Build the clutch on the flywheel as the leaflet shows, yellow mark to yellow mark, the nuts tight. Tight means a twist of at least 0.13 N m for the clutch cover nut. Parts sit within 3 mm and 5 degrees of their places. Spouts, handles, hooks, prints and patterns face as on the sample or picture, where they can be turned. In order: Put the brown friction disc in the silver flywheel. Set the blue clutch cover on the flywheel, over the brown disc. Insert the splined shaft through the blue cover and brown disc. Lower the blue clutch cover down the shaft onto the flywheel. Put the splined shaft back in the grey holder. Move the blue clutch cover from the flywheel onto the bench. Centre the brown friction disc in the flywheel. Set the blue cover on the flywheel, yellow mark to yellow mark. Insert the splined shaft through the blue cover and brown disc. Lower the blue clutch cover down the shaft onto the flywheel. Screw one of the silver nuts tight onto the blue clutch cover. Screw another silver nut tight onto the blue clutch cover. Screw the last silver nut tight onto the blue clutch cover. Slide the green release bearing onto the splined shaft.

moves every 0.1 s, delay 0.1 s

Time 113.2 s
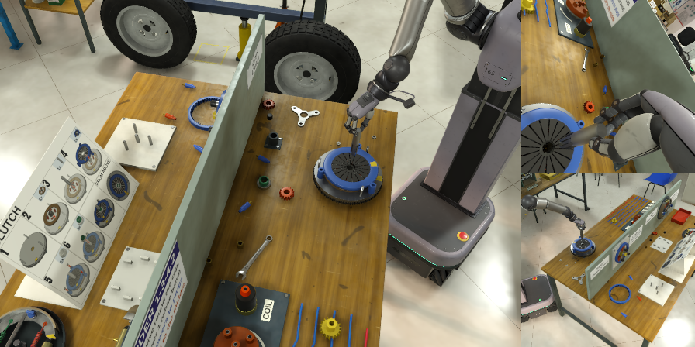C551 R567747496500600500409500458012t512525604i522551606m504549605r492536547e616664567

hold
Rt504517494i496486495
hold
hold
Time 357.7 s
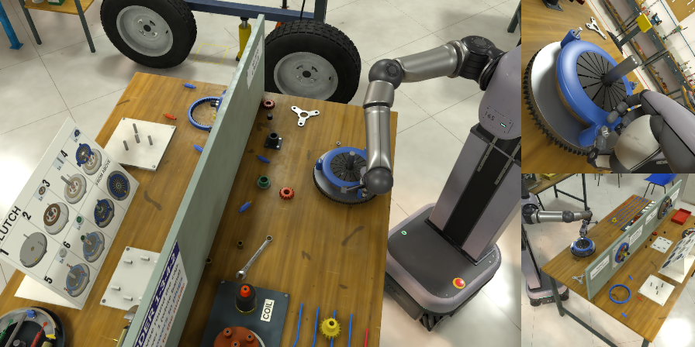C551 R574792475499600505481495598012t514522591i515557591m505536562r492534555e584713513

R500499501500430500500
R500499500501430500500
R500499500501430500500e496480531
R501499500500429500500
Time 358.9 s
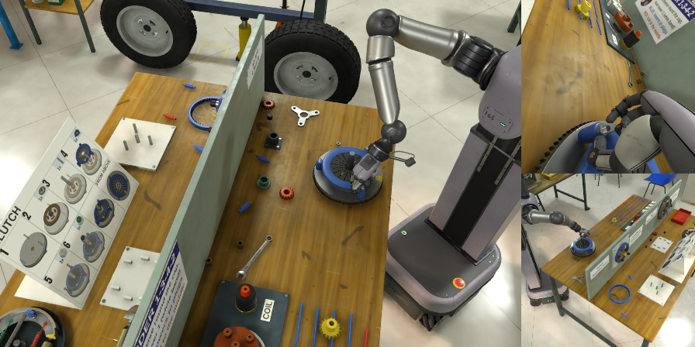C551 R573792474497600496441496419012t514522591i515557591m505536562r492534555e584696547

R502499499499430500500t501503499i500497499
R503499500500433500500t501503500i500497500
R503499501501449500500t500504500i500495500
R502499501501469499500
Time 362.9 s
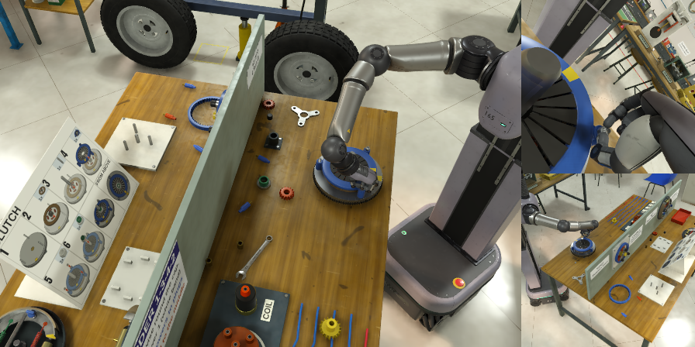C551 R575791474505600500598495483003t514527590i515549592m506537557r491535550e580721535

Rt500501500i500499500m500500501r500500501
R500501499500502501500t499500500i500499500m500500499r500500499
R500501499500501501500t500498500i500502500
R500501499500497501500t500497500i500503500
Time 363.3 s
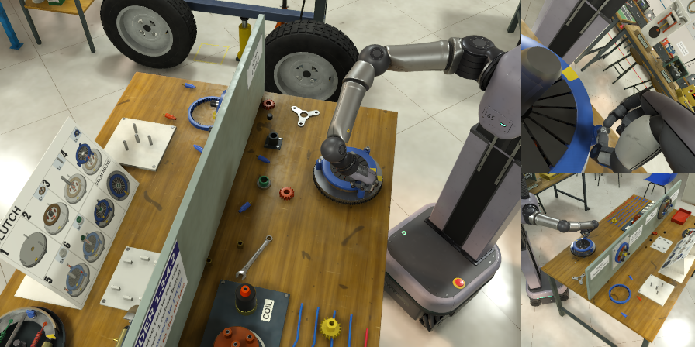C551 R575792474505600500598495482005t514526590i515550592m506537556r491535550e580721535

R500500499500483500500t500495501i500505500
R501500499500463500500t500496500i499506500m500500502r500500501
R502499499500446500500t500498500m500500504r500499503
R502499500500436500500m500500504r500499504
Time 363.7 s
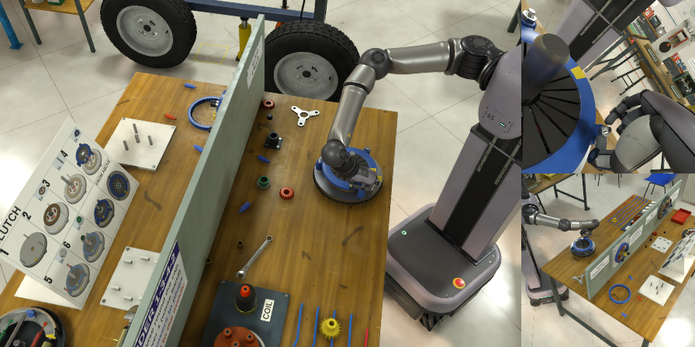C551 R575792474505600501599495512011t514522590i514555592m506537558r491535551e580721527

R502499500500432500500m500500504r500499504
R502499501500430500500
R501499501500430500500t501500500
R501498501500430500500
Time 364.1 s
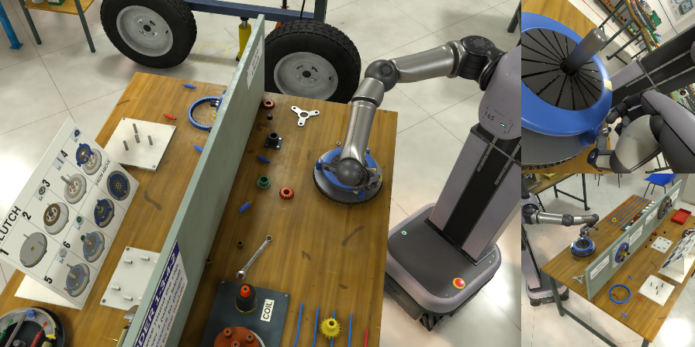C551 R575792474503600503564495577012t514522590i514556592m506536562r492534555e583719516

R501498501501430500500
R501498501500430500500
R501499501501429500500t500501500i501498499
R500499501500430500500t500505499i501494498m500500499r500500499
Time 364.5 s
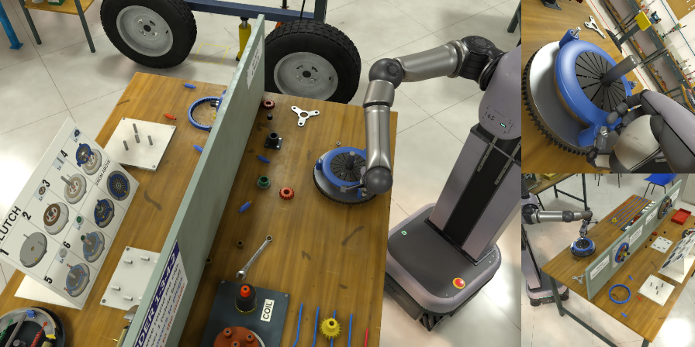C551 R575792475500600505492495600011t515522590i514556592m506537562r492534555e584714513

R501499501500440500500t500505500i501495500m500500501r500500501
R501499500500459500500i500496500
R502500500500480500500t500498501i500496501m500500501r500500501
R501500500500496500500i500495500
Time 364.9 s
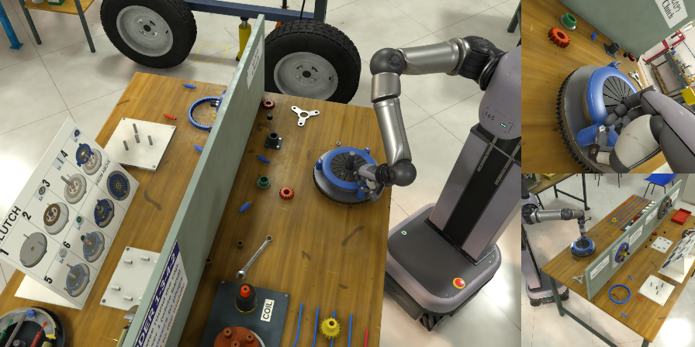C551 R574792475497600504442495581005t515526590i515550592m506536563r492534556e583708516

R501500500500503500500i501495500
Rt500498500i501495500
R501499499500503500500t500504498i501497498m500500499r500500499
R501499499500503500500t501513494i502490493m500500498r500500498
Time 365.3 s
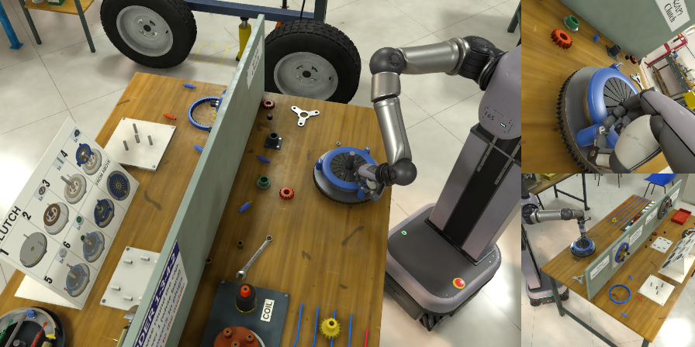C551 R574792475497600504444495583004t515525590i516546592m506536562r492534555e583709516

R501499499500504500500t502520490i503484487m500500497r500500497
R501499499500505500500t503522488i505481484
R501499499500506500500t503521487i505480483m500500497r500500498
R501500500500506500500t503523486i505478482m500500497r500500498
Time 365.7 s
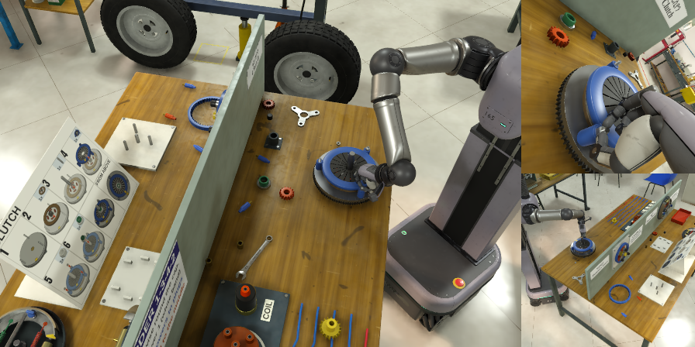C551 R574792475498600504448495585003t514526590i516547592m506537559r492534553e584709515

R501500500500505500500r500500498
R501500500500505501500m500500497r500500498
R501500500501505500500
R501500500501506500500m500500497r500500498
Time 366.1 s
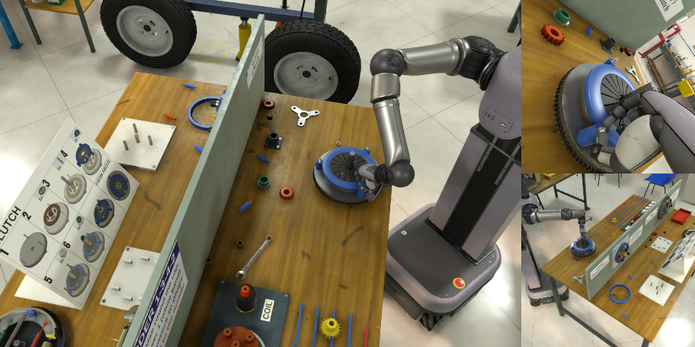C551 R574791475498600504453495588002t514527591i516547593m506537556r492534550e584709515

R501500500501506500500
R501500500500505500500
R501500500500505500500i505478480m500501499r500501498
R501500500500505500500
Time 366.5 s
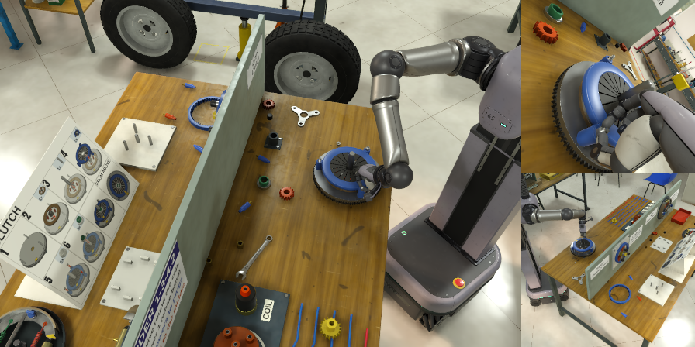C551 R574791475498600505458495591003t514527591i516547593m506537554r492534549e584710514

R501500500500505500500
R501500500500506500500e499507500
R501500500500506500500m500500499r500501499
R501500500500506500500
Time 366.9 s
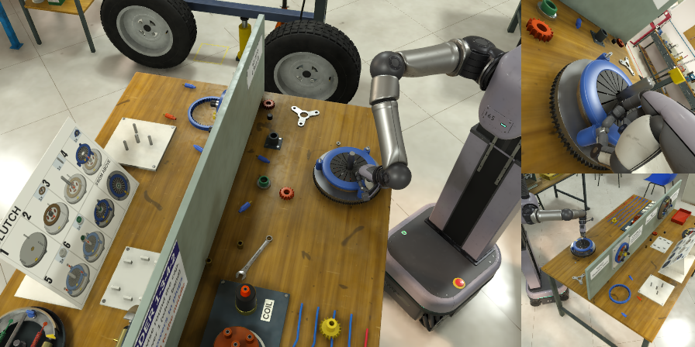C551 R575791475499600505464495593003t514527591i516547593m506538553r491535547e584711514

R501500500500505500500
R501500500500505500500
R501500500500505500500
R501500500500505500500
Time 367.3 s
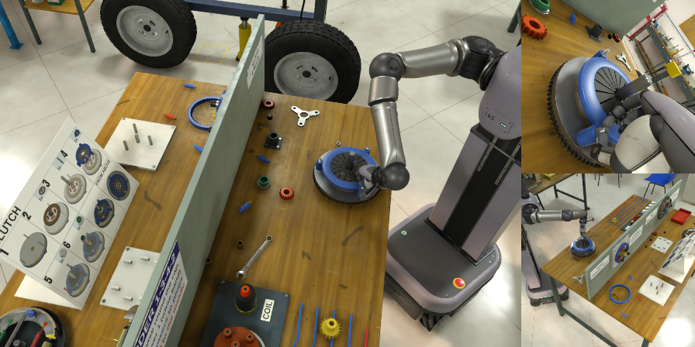C551 R575791475499600505469495595003t514527591i516547593m506537552r491535547e583712514

R501500500500505500500
R501500500500505500500
R501500500500507501500
R501501500500509501500
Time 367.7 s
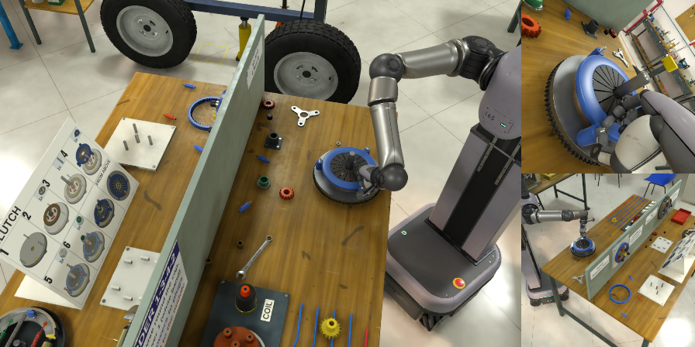C551 R575791475499600505475495597003t514527591i516547593m506537552r491535547e583712514

R501501499500512500500
R501501499500514500500
R501501499500515500500
R501501499500516500500
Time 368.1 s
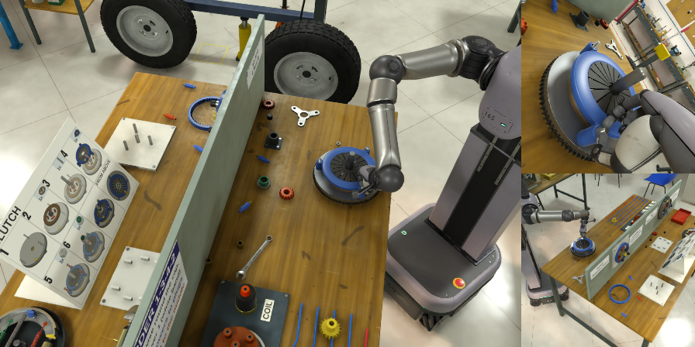C551 R575791475500600505489495599003t513527591i516547593m506537552r491535547e584714513

R501501499500517500500
R501501499500517500500
R502501499500517500500
R502501499500517500500t507523485r500501500
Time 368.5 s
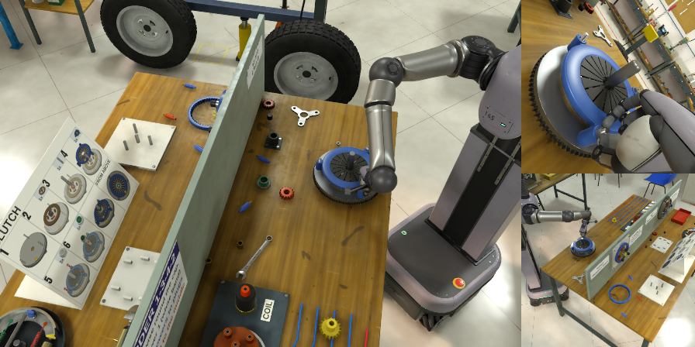C551 R575791475500600505507495600003t511527591i516547593m506537552r491536547e584715513

R502501499500514500500
R502501499500510500500
hold
hold
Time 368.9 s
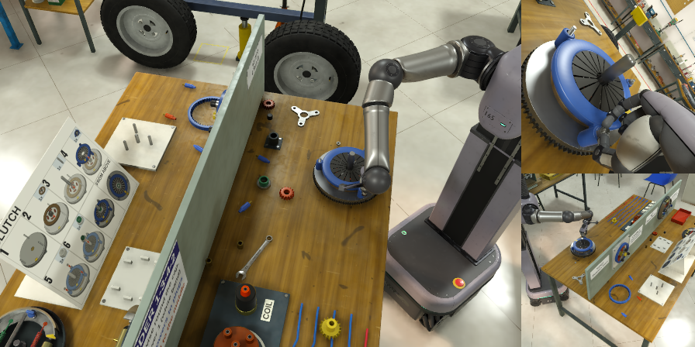C551 R575791475501600505517495598003t511527591i516547593m506537552r491536547e584716513

hold
Rt506518490i503482486
Rt503507497i501493496
Rt500499500i500501500
Rt500498500i500502500
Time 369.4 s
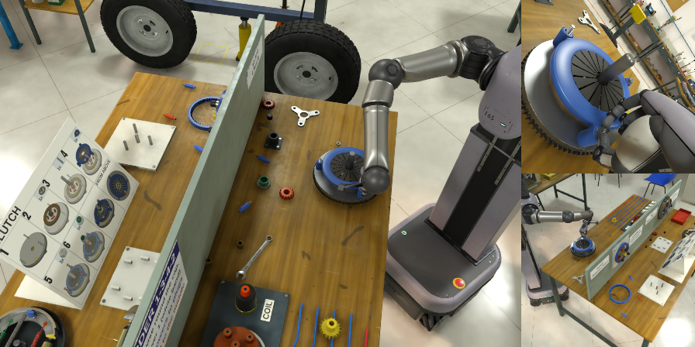C551 R575791475501600505518495598003t511527591i517547593m506537552r491536547e584716513

Rt500496500i499504500
R501500500t500495500i500505500
Rt501495500i498509499m500499504r500499504
Rt502498500i498506499m500500505r500497505
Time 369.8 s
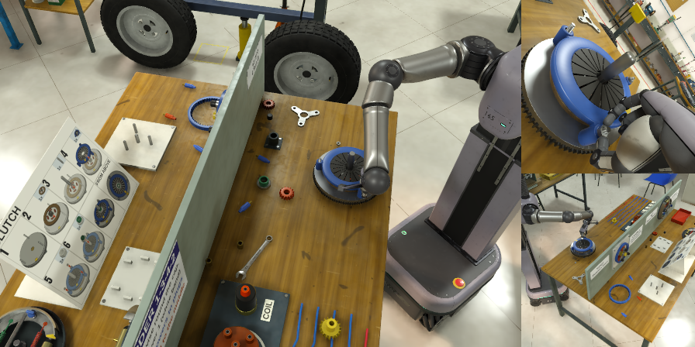C551 R575792474501600505518495598011t511522591i516553593m506537553r492536547e584716513

Rt503500500m500500505r500498506
Rt502502500m500500505r500499505
Rm500500505r500500504
hold
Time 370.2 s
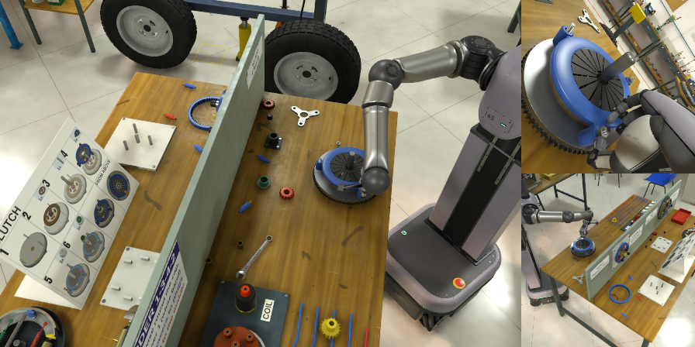C551 R575792474501600505518495598012t514522591i514557592m506537560r492534554e584716513

Ri500499500
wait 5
R501499500500497500500
R501498500500493501500t500501500i500499500
R501498500500483501500t501503499i501496498
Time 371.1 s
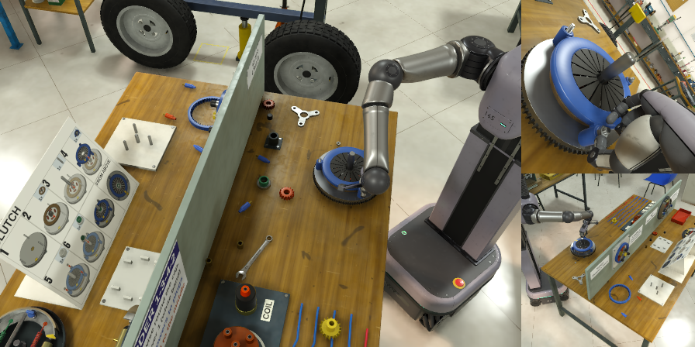C551 R575792475501600505517495598011t514523591i514556592m506537562r492534555e584716513

R501498500500475500500t501502500i501496500
R501499500500476500500t501504500i501495500
R501499500500483500500i500496501
R501499500500494500500t500503500i500495500
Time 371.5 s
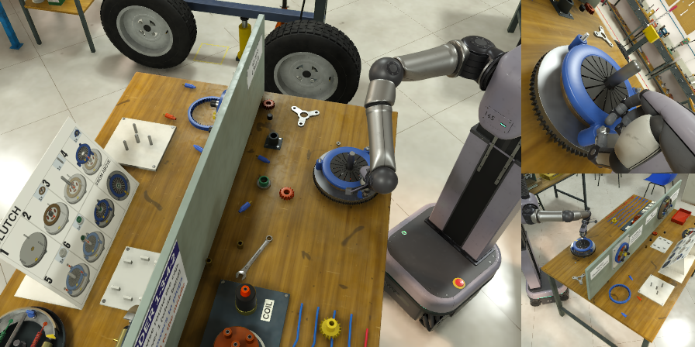C551 R575791475500600505493495600006t515526591i515551592m506537562r492534555e584714513

R501500500500501500500t499497500i500495500
R501500500500504500500i501495500
Rt500503498i501496498
Rt501505498i501496497m500500499r500500499
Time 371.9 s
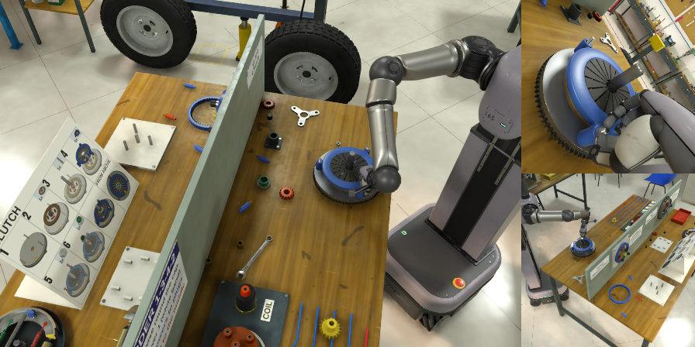C551 R575791475500600505493495600005t514524591i516547592m506537562r492534555e584714513

Rt501507498i501495497m500500498r500500498
R501499500500501500500i501494496
R501499500t501506498i501492496m500500498r500500498
R501500500500502500500t501507497i501491495
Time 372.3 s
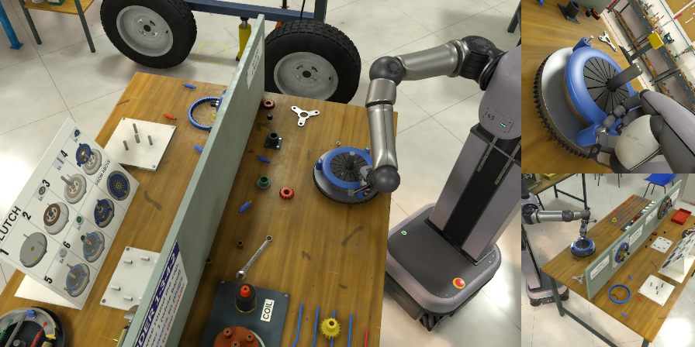C551 R575791475500600505494495600003t514526590i515547592m506537560r492534553e584714513

Rt501508497m500500498r500501498
hold
R502500500501501500500t502510496i502490494
hold
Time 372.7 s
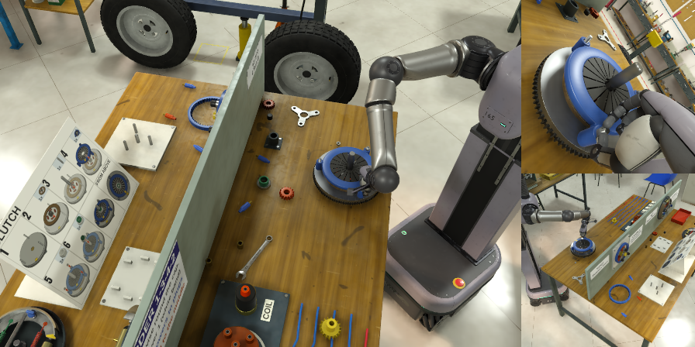C551 R575791475500600505495495600003t514526590i515547592m506537558r492535551e584714513

R502500500500502500500t502511495i503488493
hold
R502500500500502500500
Rt502513494i503487491m500500499r500500499
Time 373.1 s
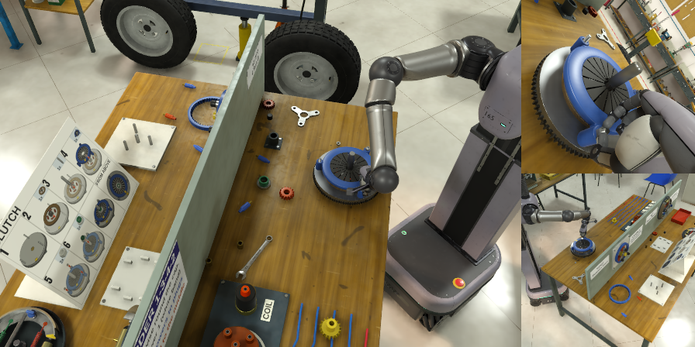C551 R575791475500600505497495600003t514526590i515547592m506537558r492535551e584714513

hold
R502500499500501500500t502514493i503486490m500500498
hold
R502500500500502500500t502515492i503485489r500500499
hold
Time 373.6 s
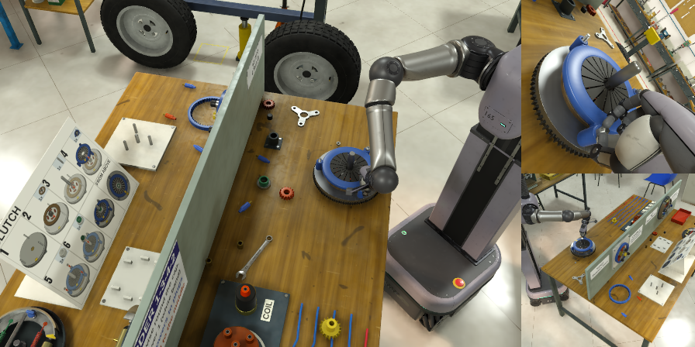C551 R575791475500600505498495600003t514526590i516547592m506537556r492535550e584714513

Rt502516492i503484489
R501500500500501501500t503517491i503483488
R501500500500502501500
Rt503518490i504482487m500500499r500501499
hold
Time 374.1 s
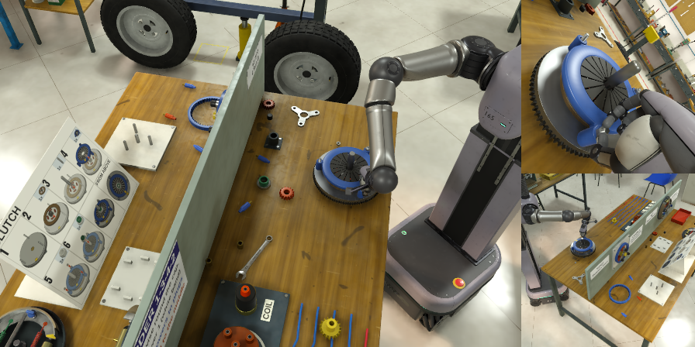C551 R575791475500600505500495600003t514526590i516547592m506537556r492535550e584714513

R501500500500502500500t503519489i504481486
R502500499500505500500
R502500499500509500500t504521488i505480484m500500499r500500499
R502500499500513500500
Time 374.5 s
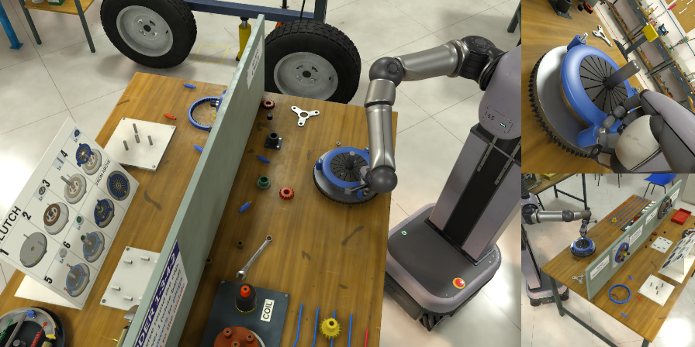C551 R575791475500600505503495600003t513526591i516547593m506537555r492536549e584715513

R502500499500515500500
R502500499500516500500t505522486i505479482
R502501499500516500500
R503501499500517500500t506523485i505478481m500501499r500500499
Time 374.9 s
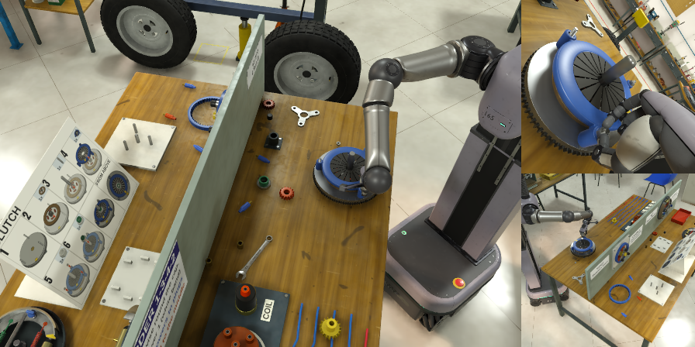C551 R574791475501600505518495598003t511527591i516548593m506537554r492536548e584716513

R503501499500517500500
R503501499500517500500
R503501499500516500500
R503501499500512500500
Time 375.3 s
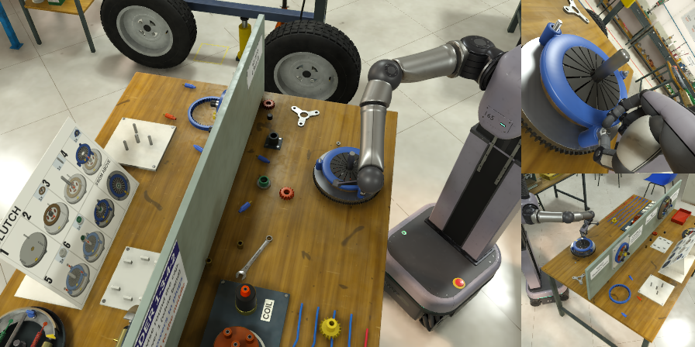C551 R574791475501600505535495594004t509527591i516548593m506538553r492536547e583717513

Rt510523484
hold
hold
hold
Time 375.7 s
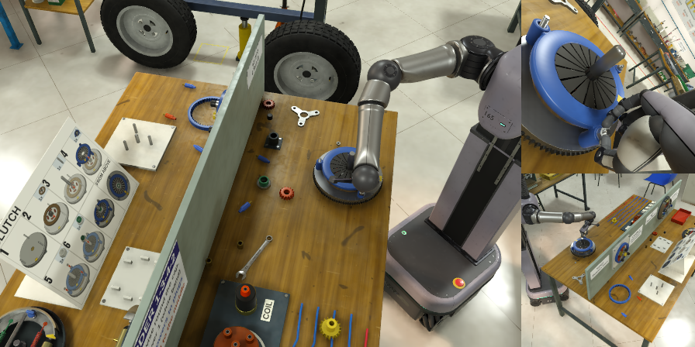C551 R574791475502600504542495590003t509527591i516548593m506538553r492536547e583717514

Rt506513494i502487492
Rt500499500i500499500
Rt500498500i500501500
Rt500497500i500503500
Rt500496500i500505500
Rt501494500i499510499m500499502r500499502
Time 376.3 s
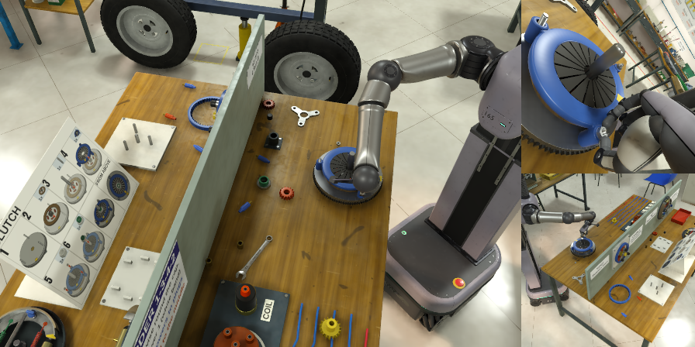C551 R575792474502600504543495590007t509525591i516549593m506538553r492536547e583718514

Rt504498500i499508499m500499505r500499504
Ri499504499m500498506r500498505
Rt504501500m499499506r500499505
Rt502501500m499500504r500499505
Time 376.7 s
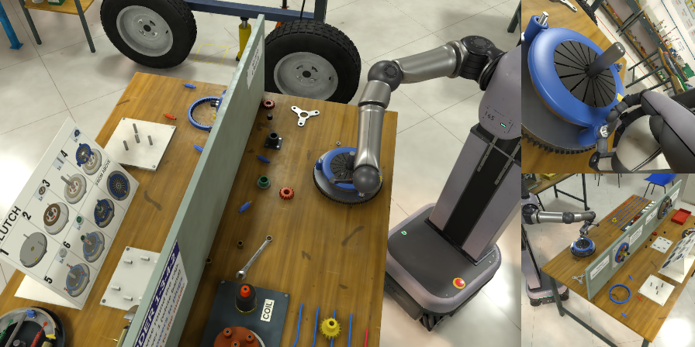C551 R575792474502600504543495590013t512522591i515557592m506536558r492534551e583718514

Rt502501500m500501503
Rr500500502
Rm500500501
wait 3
R501499500501498500500
R501499500501494500500
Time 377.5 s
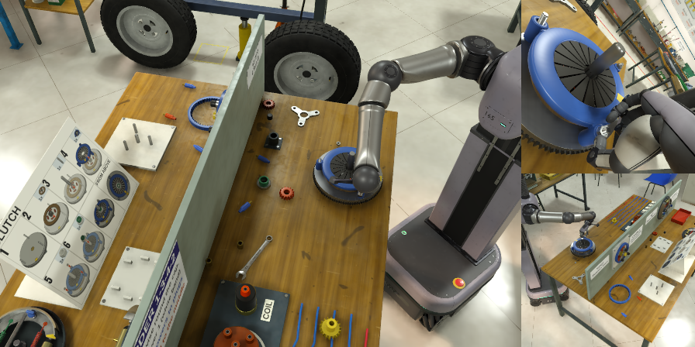C551 R575792474502600504543495590012t514523591i515557592m505537562r492534555e583718514

R501499500501479500500
R501499500500463500500t500501500i499499500
R501499500500451500500t500504498i500496498m500500499r500500499
R501498500500448500500t500503500i500497500m500500501r500501500
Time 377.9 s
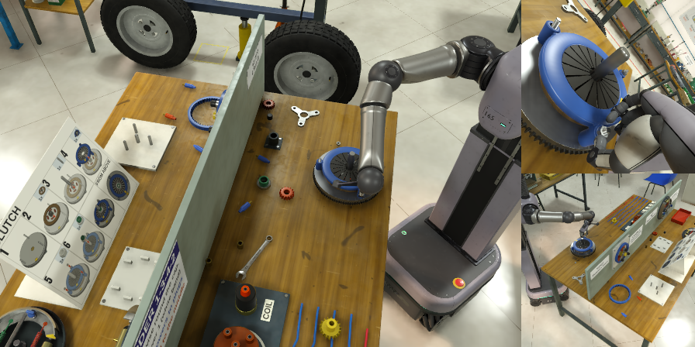C551 R575792474501600505519495598011t514523591i514557592m505537562r492534555e584715512

R501499501500459500500t500504500i500495500m500500501r500500501
R501499501500474500500i500496501m500500501r500500501
R501499500500491500500i500495500
R501499500500501500500t500497500i501495500
